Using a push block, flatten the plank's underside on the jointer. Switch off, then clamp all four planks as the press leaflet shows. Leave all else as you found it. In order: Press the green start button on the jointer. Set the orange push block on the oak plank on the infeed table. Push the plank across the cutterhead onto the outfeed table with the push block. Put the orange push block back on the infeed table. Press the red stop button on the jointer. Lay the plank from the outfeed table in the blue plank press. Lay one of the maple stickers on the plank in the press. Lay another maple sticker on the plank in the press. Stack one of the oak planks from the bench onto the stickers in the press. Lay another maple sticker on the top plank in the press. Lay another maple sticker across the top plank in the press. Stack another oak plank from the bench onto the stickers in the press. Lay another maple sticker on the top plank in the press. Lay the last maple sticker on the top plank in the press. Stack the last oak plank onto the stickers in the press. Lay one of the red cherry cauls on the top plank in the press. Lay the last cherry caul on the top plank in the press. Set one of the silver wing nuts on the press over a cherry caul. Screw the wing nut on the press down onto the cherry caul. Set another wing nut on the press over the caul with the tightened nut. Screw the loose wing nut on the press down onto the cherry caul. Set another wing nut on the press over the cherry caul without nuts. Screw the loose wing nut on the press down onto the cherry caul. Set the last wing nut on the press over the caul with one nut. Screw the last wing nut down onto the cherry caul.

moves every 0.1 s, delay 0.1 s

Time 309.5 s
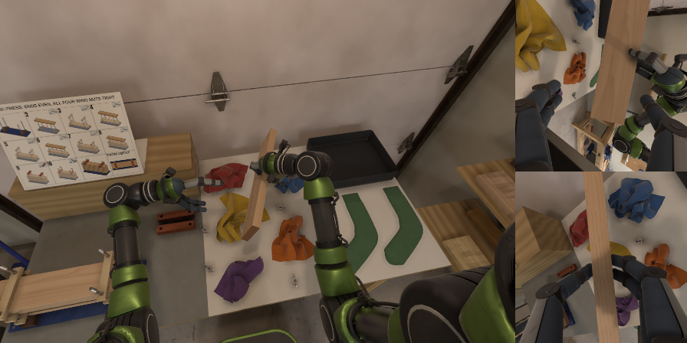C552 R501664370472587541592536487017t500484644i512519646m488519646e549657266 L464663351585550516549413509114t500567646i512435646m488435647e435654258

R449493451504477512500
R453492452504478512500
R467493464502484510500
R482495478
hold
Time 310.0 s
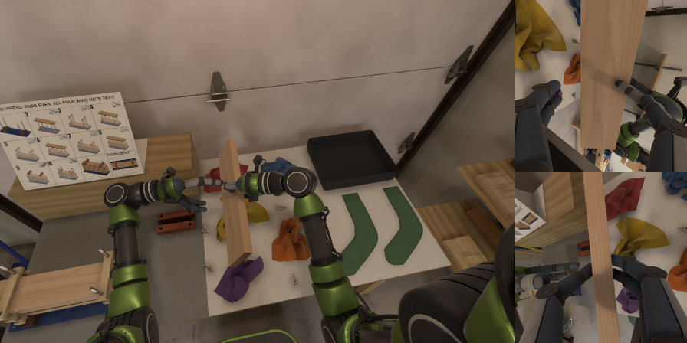C552 R482662353450579534586549515017t500484644i512519646m488519646e550658259 L464663351585550516549413509114t500567646i512435646m488435647e435654259

hold
hold
hold
hold
hold
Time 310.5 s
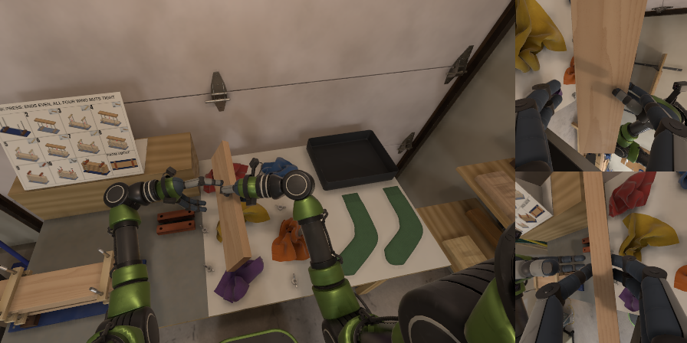C552 R481662352448579533585550516017t500484644i512519646m488519646e550658259 L464663351585550516549413509114t500567646i512435646m488435647e435654258

hold
R501498498 L501499498
hold
hold
hold
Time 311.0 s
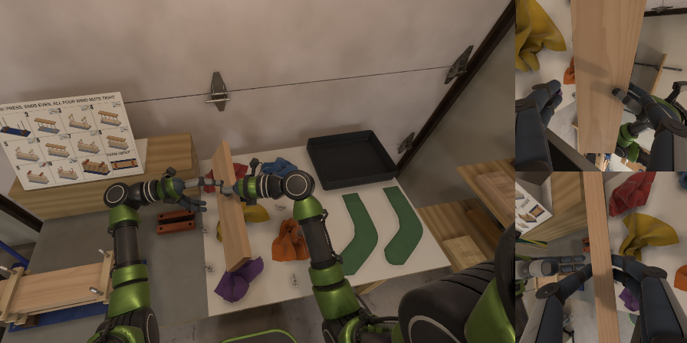C552 R481662352448579533585550516017t500484644i512519646m488519646e550658259 L464663351585550516549413509114t500567646i512435646m488435647e435654258

L514505502499499501500
Rt500527486i500471486 L526512506498499502500
L530514507498499502500
L525513505
R501498499 L519510503
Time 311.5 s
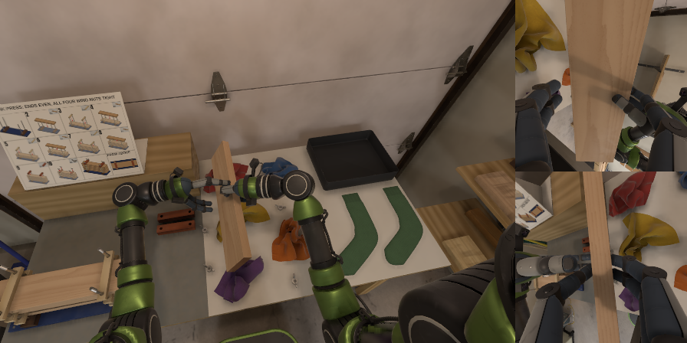C552 R481662352448579533585550516017t500484644i512518646m488519646e550658259 L472667353584552516551415511114t500567646i512435646m488435647e437654259

L516509501
L511506500
hold
hold
hold
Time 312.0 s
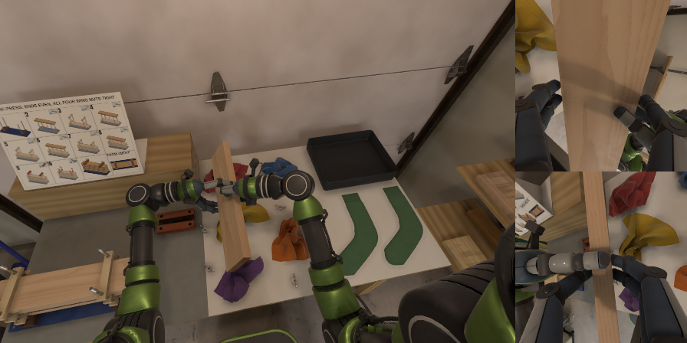C552 R481662352448579533585550516017t500484644i512518646m488519646e550658259 L476669354584552516551415511114t500567646i512435646m488435647e438654258

hold
L500499499t500497499i500505500m500503499
Lt500496499
Lt500496500i500505500m500504500
Lt500494500i500506500m500505500
Lt500494500i500506500m500505500
Lt500495500i500506500m500505500
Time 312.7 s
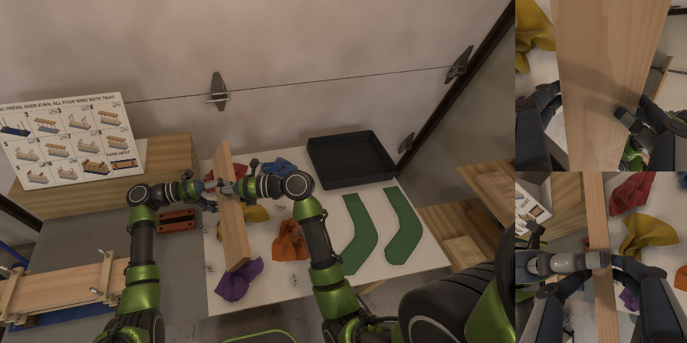C552 R481662352448579533585550516017t500484644i512518646m488519646e550658259 L476669354584552516551415511098t500558645i512443646m488443646e438654258

Lt500494500i500500501m500505500
Lt500498500i500502500m500501500
Lt500484501i500514501m500511501
Lt500470499i500526500m500523501
Lt500460495i500534498m500532499
Lm500532499
Lt500460494i500535497m500533498
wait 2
R501499499t500514494i500485494m500485494
Rt500501500i500499500m500499500
Rt500499500i500501500m500501500
Rt500498500i500503500m500503500
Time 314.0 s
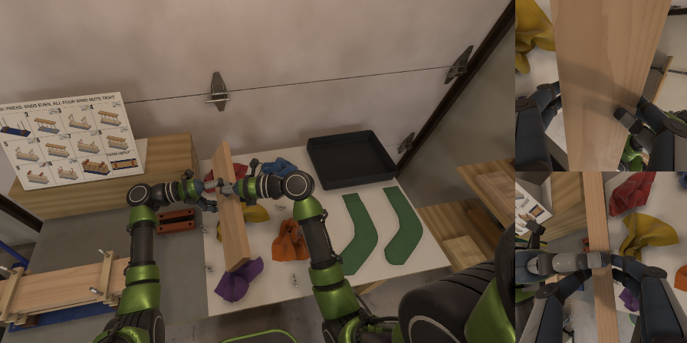C552 R481662352448579533585550516020t500482645i512520647m488520647e550658259 L476669354584552516551415511093t500554645i512444646m488444646e438654258

Rt500497500i500503500m500503500 L500498498500500500500
Rt500491500i500507500m500507500
hold
Rt500493501 L500497499
hold
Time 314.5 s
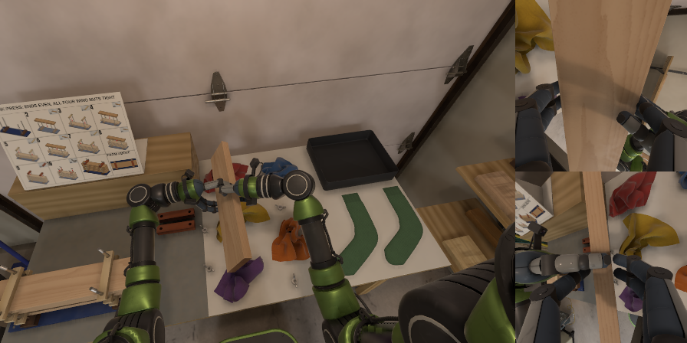C552 R481662352447578533585550516036t500474645i512527647m488527647e550658259 L476670354584552516551415512093t500553645i512443646m488443646e438654258

hold
Rt500499500
R500499498
R503495495
R508488490
R513482486
R516478483
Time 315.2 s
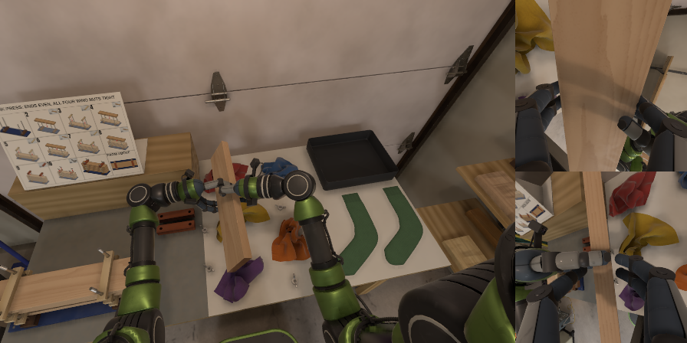C552 R483660350447578533585550516040t500471646i512528647m488528647e551658257 L476669354584552516551415512093t500553645i512443646m488443646e438654258

R517477482
R517476482
R514480484 L495502492499496502500
R509487489 L486511481497490507500
L475518472495485511500
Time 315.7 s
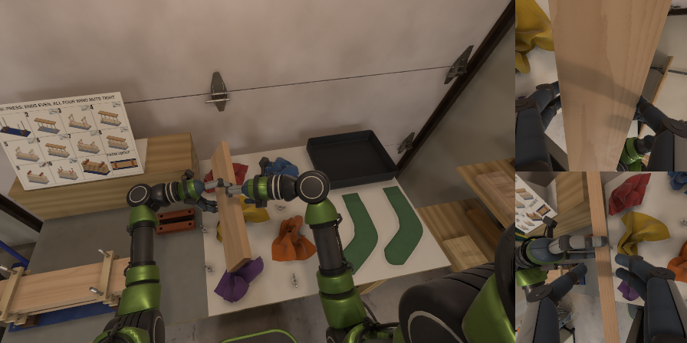C552 R489652344447578533585550516040t500471646i512528647m488528647e552658254 L475670353583553517552415513093t500553645i512443646m488443646e438655255

L467520469492481512500
L460520471490480512500
L456520474488479510500
L454520476487479509500
L453520477486479507500
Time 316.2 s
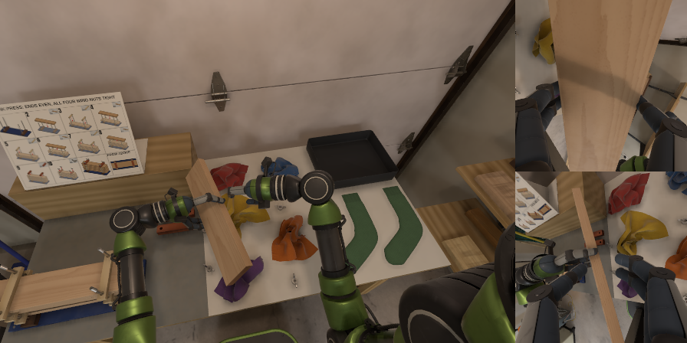C552 R489651344447578533585550516040t500471646i512528647m488528647e552658255 L459680343566569530557428540093t500553645i512443646m488443646e442658238

L452518477486479506500
L451515478486479506500
R501499498 L450510481487478506500
L448505486489477506500
L446499493492476506500
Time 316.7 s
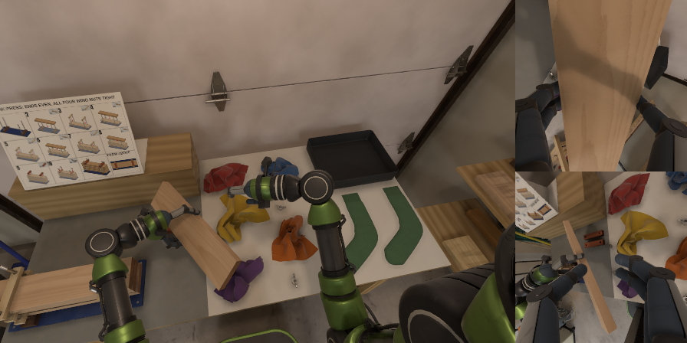C552 R489651344447578533585550516040t500471646i512528647m488528647e552658255 L441686336552579533548441565093t500553645i512443646m488443646e445658230

L444492499495475507500
L443486504498475507500
L442482507500475508500
L442477509503475508500
L442473511505475508500
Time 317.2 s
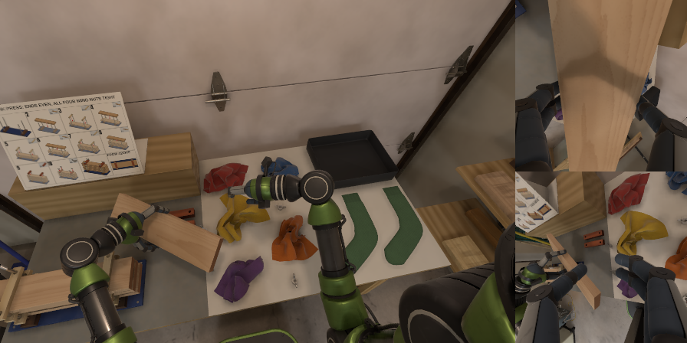C552 R489651344447578533585550516040t500471646i512528647m488528647e552658255 L416683337529585544526448582093t500553645i512443646m488443646e446658229

L442469512507476508500
L442465513509476508500
L451468510508480507500
L469477506506487505500
hold
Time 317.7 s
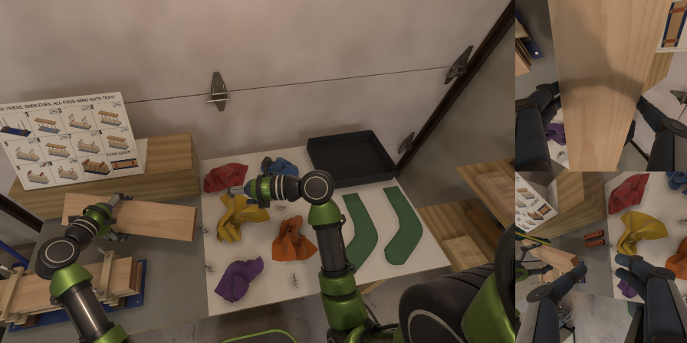C552 R489651344447578533585550516040t500471646i512528647m488528647e552658255 L395672342506582558507442581093t500553645i512443646m488443646e444658232

L496493500
hold
hold
hold
hold
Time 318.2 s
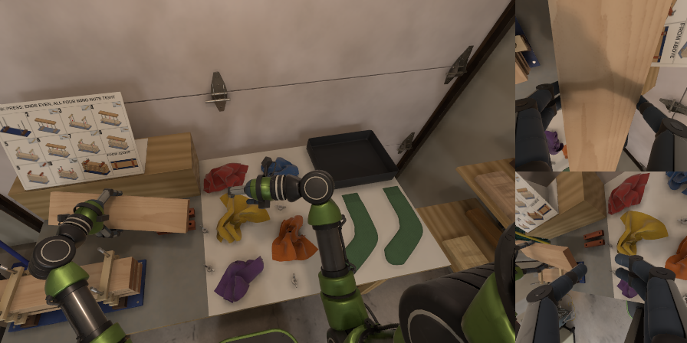C552 R489651344447578533585550516040t500471646i512528647m488528647e552658255 L393671343504581559506441581093t500553645i512443646m488443646e444658232

hold
L501496499
hold
hold
hold
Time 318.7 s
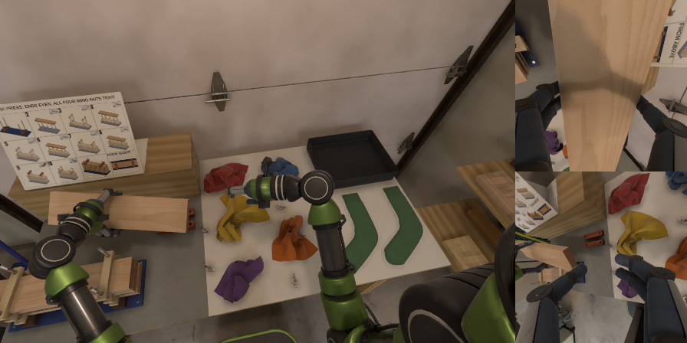C552 R489651344447578533585550516040t500471646i512528647m488528647e552658255 L393671343504581559506441581093t500553645i512443646m488443646e444658232

B500499501
B498494510
B494483527
L503496498 B491472544
B489464556
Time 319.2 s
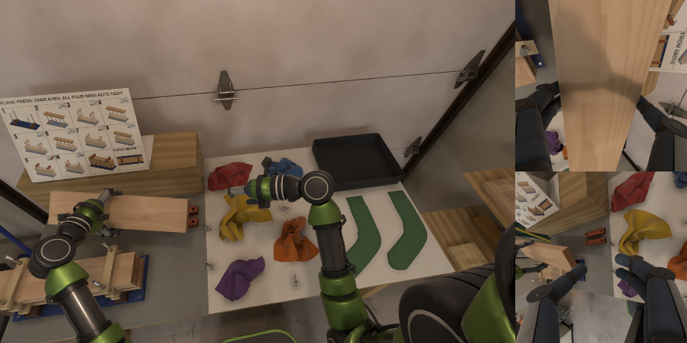C552 R491651343448579533585550516040t500471646i512528647m488528647e555658253 L395672342505581559506441581093t500553645i512443646m488443646e447658231

B488461561
B489462559
B491469550
B494479535
B497491516
